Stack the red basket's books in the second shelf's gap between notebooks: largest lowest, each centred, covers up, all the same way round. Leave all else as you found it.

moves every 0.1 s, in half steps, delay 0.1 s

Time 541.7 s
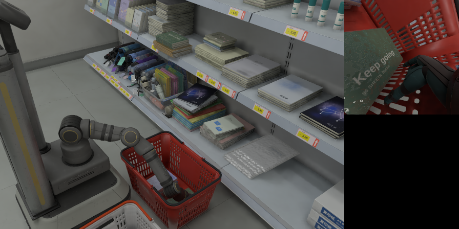C534 R526826516515598484577499564061t513489603i513589604m505536562e452727536

R486518517500500500500
R479508525e502492527
R476502530e502486537
R475500532
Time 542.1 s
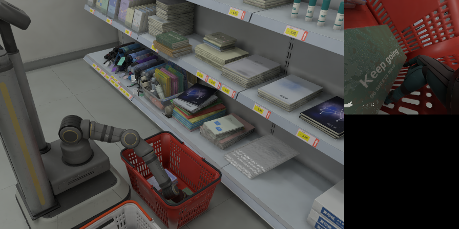C534 R524828519515598484577499564061t512489603i513589604m505536562e452727538

R475498532
R482488524
R491474513
R498460503
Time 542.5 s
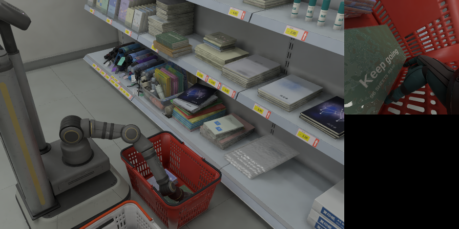C534 R521826523515598484577499564061t512489603i513589604m505536562e452723543

R501456498
R501464498
R501478498
hold
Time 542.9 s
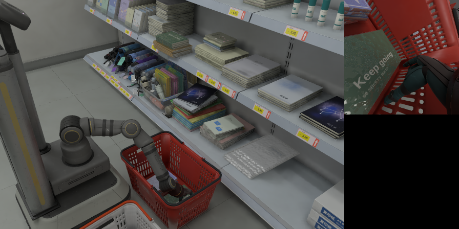C534 R521821523515598484577499564061t512489603i513589604m505536562e453718545

hold
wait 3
Ri501500500m500500507
Ri503500500m499508525
Ri504500500m498531539
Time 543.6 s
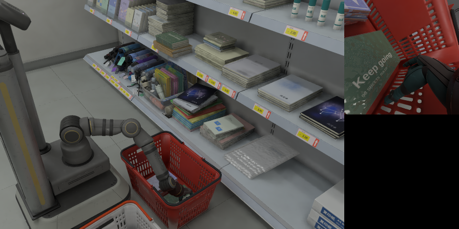C534 R521820523514598484577499564060t512489603i513589604m505536567e453718545

Ri504501500m499550533
Rm500539517
Ri501503499m500523502
Rm500511499
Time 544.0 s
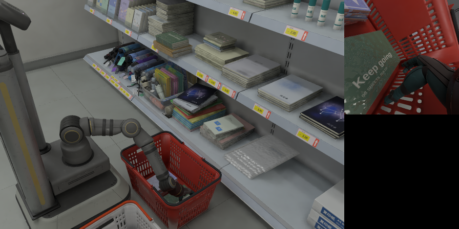C534 R521820523514598484577499564081t512489603i518588605m504581606e453718545

Rm500507500
hold
Rt500504501i500498500m500498500
R494496510496484502500t500511501i500493500m500491500
